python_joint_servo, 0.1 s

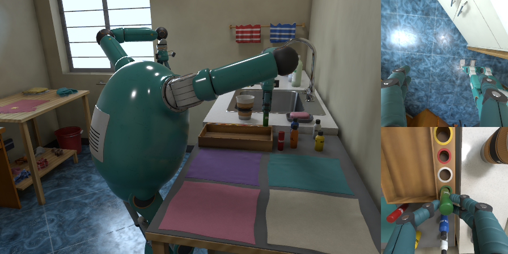R joints 113 65 -87 99 106 -84 14, 493 -180 122, 0 0 -100, 73 69 0, 16, tips 0 -16 145, 12 17 146, -12 16 146. L joints 64 126 -40 115 -59 89 -73, 319 455 206, 0 0 -100, 0 -100 0, 126, tips 0 75 145, 12 -74 147, -12 -74 147. Torso joints 452. Base. Camera -469 -1082 524, 49 80 -35, 84 -54 -4
right.servo_j([1.979, 1.132, -1.516, 1.735, 1.853, -1.467, 0.243])
right.gripper.move(0.016)
right.move_thumb(0.000, -0.016, 0.145)
right.move_index(0.012, 0.017, 0.146)
right.move_middle(-0.012, 0.016, 0.146)
left.servo_j([1.109, 2.197, -0.697, 2.010, -1.026, 1.546, -1.266])
left.gripper.move(0.126)
left.move_thumb(0.000, 0.075, 0.145)
left.move_index(0.012, -0.074, 0.147)
left.move_middle(-0.012, -0.074, 0.147)
torso.move(0.452)
base.move(0.000, 0.000, 0.000)

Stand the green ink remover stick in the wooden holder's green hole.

right.servo_j([1.977, 1.127, -1.516, 1.730, 1.851, -1.466, 0.243])
right.gripper.move(0.001)
right.move_thumb(0.000, -0.010, 0.143)
right.move_index(0.012, 0.012, 0.145)
right.move_middle(-0.012, 0.012, 0.144)
